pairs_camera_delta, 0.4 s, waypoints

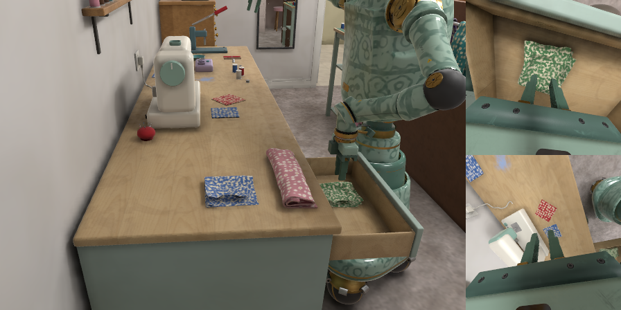R 81 -598 1552, -26 86 44, 95 31 -4, 20. L 342 60 1212, 0 89 45, 7 45 -89, 26. Base. Camera 686, 0 -89 -46

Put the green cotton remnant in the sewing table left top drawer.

R: position x=+0 y=+0 z=+0 | L: position x=-1 y=+73 z=+6 rotation rx=+1.2 ry=+2.3 rz=+1.7 | base forward=+0 left=+0 turn_left=+0.0
